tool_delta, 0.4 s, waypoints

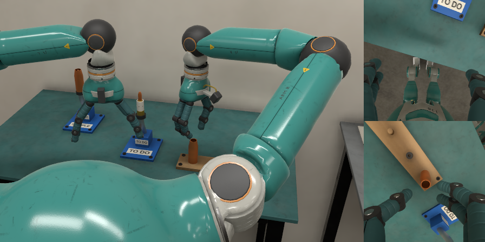R 38 549 912, -1 100 -1, -72 -1 -70, 37, tips 0 -28 146, 12 27 146, -12 27 147. L -169 510 819, 0 100 0, 100 0 5, 126, tips 0 75 145, 12 -74 147, -12 -74 147. Base. Camera 1502, 1 50 87, 100 -1 0

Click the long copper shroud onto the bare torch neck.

R501500507500500494501t500500500i500500500m500500500 L500500500
